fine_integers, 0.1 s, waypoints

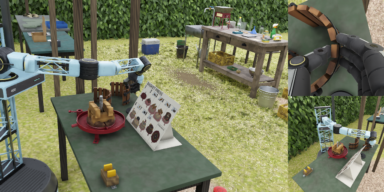R 606 674 111, -47 29 -83, 82 49 -29, 12, tips 0 -17 175, 30 9 177, 0 18 177, -30 19 177. Base. Camera 1347 -1261 909, -28 88 -38, 94 33 6
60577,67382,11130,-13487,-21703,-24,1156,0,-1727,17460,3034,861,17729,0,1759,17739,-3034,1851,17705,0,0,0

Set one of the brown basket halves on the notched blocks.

60577,67382,14130,-13495,-21696,-31,0,0,-51,16763,3034,0,17366,0,753,17405,-3034,991,17454,-68,0,-3
